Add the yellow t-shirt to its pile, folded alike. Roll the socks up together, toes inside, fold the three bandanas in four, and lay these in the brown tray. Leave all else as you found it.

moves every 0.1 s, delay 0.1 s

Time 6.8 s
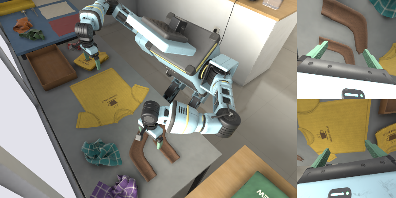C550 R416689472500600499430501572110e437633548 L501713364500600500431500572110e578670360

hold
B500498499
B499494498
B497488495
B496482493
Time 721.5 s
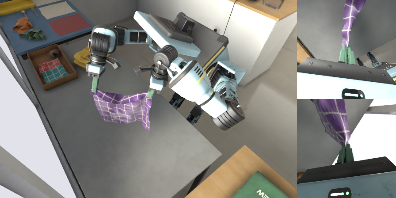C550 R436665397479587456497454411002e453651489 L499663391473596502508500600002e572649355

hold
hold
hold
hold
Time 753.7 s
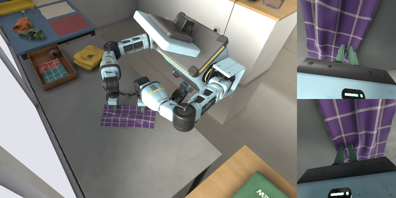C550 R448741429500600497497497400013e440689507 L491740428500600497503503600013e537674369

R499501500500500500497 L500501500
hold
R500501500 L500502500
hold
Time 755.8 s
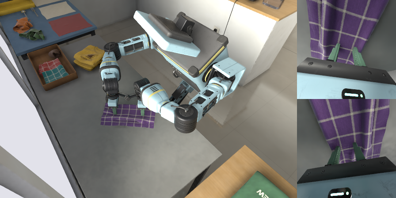C550 R448742427500600497497497400043e441689505 L491740425500600497503503600044e539675368

R499500494 L499501494
R500500494499500500510 L499501494499500500510
R500500493 L500501494
R500501495500500500500 L500501495
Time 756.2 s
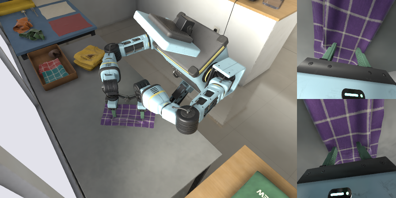C550 R448741424500600497497497400064e442689502 L490740423499600497503503600064e541675366

hold
hold
hold
hold
R499498500 L500498499
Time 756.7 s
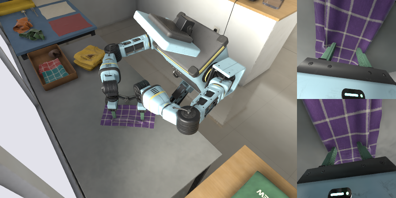C550 R448741423500600497497497400064e442689501 L490740422499600497503503600064e541675366

R499495500 L500495499500500499500
R500489500 L500488500
R500483500500501500503 L500482500500500500503
R500478500500502500500 L500478500500501500500
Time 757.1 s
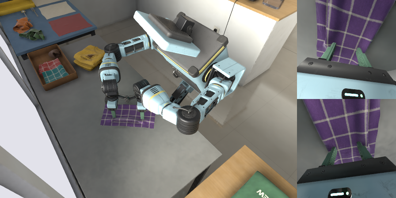C550 R448739423500600497497497400063e442688501 L491738422500600497503503600064e541674366

R500477500500504500500 L500477500500504500500
R501480502501509500500 L499479496500510500500
R502484504501515500500 L499483492501515499500
R503487507500517500500 L499485487501517499500
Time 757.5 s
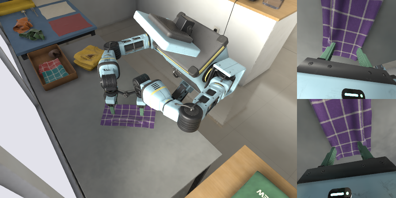C550 R448730423500600498490498401066e442684501 L490728421500600497511503599067e543669365

R503489509500518500500 L499486483501517500500e510492493
R503490510501518500500e497492508 L499488480500517500500
R504491510501518500500e498493506 L499490479501518500500
R505492511500517500500 L497491479501518500500
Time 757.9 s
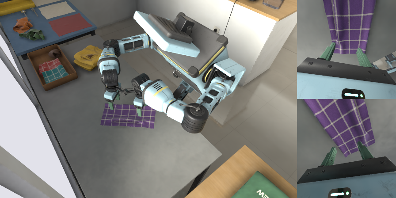C550 R449725427500600498464498407066e441681503 L490722414500600498535502593067e547667363

R506495511500517499500 L495494481501517499500
R506497510501517499500 L494497485500517499500
R506499508501517500500 L493498487500518500500
R507500507500518500500 L492499489500518500500
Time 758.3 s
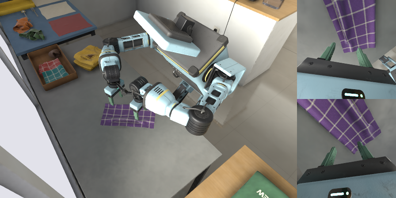C550 R452722431500600499441499419066e440681506 L488719406501600499559500581067e550667360

R507500506500518500500 L492500492500517500500
R508500504500517500500 L491500494500517500500
R509500503500517500500 L490500495500518500500
R510500502500517500500e500498500 L489501496500518500500
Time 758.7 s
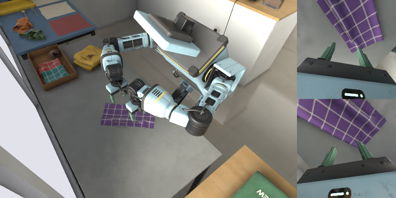C550 R455722434500600500422500438066e439682507 L485719402500600500578500563067e550668361

R510500502499518500500e499497502 L488501497500517500500
R511500501499518500500e500498499 L488501498500517500500
R511501501500517499500e500495499 L487501499500518500500
R512501500500517500500e501489497 L486501500500518500500
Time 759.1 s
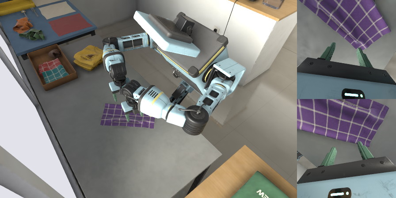C550 R459722435500600499408499461066e439681508 L480719400501600500592499540067e546670362

R512502500500518500500e501492497 L486503501500517500500
R513502499500517500500e501497496 L485503503500517501500
R513502498500516500500 L484504503500516501500
R512501498499514500500 L486503504500514500500
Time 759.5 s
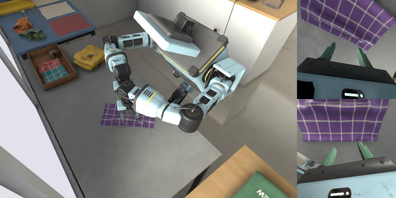C550 R465723435500600500401500486066e440678506 L474720401501600499599500514067e542670366

R510501498499511500500 L489502504500511500500
R507501499500508500500 L492502503500507500500e494499506
R504501499500505500500 L495501501500504500500e498497503
L498500500500502500500
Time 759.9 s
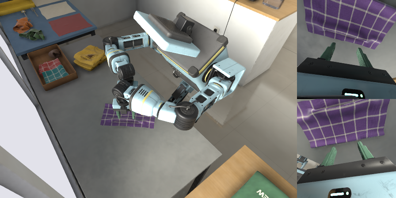C550 R469723434500600500400500503066e440678504 L469721402501600499600499497067e538671369

hold
L500500500
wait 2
R500502500 L500502500
R500504500 L500505500
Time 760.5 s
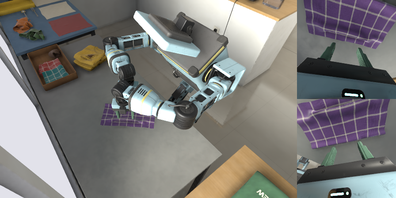C550 R469723434500600500400500505066e440678504 L468721402501600499600499496067e537671370

R500508500500500499500 L500509500
R500512501 L499513500
R499517501 L499517501501500501500
R500520500 L499520501
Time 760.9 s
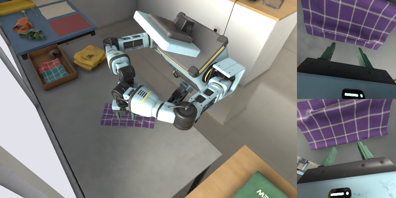C550 R469727434500600500400500505066e440680505 L468725402501600499600499496067e537673370

R500521500501500499500 L499521500
R500520501 L499521501
R500518501 L499518501
R500514501 L500515501
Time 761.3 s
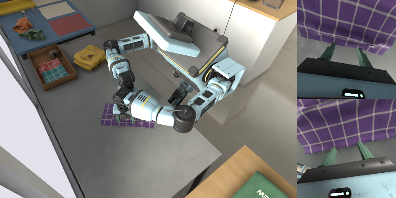C550 R469735434501600501400501505066e440685505 L467734403500600500600500496067e537678369

R500509500 L500510500500501501500
R500506500500499499497 L500506500
R500503500500499499509 L500503500500500500500
L500501500
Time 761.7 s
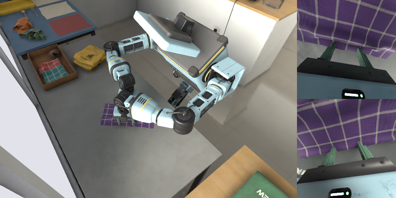C550 R469740435502600501400502505064e440688506 L467739403499600501600501495067e537681369

hold
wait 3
R500501500
R500502500 L500502500
R500503500 L500504500
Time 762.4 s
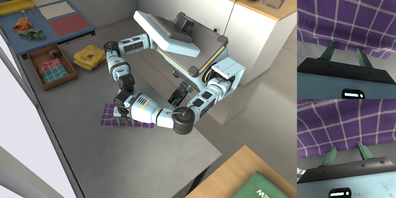C550 R469740435502600501400502504065e440688506 L467739403499600500600501495067e537681369

R500504500 L500504500
R500504500 L500503500500500500497
R500504500 L500503500
L500504500
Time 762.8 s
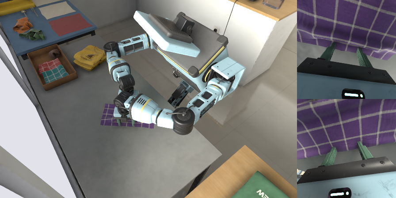C550 R469741435502600501400502505065e440689506 L467740403499600500600501495067e537682369

R500504500500500500500
hold
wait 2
L500504500500500500503
hold
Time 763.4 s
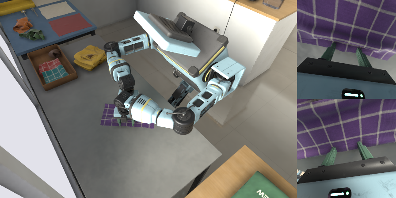C550 R469741435502600500400502505065e440689506 L467740403499600500600501495064e537682369

hold
L500504500500500500497
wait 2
L500504500500500500509
hold
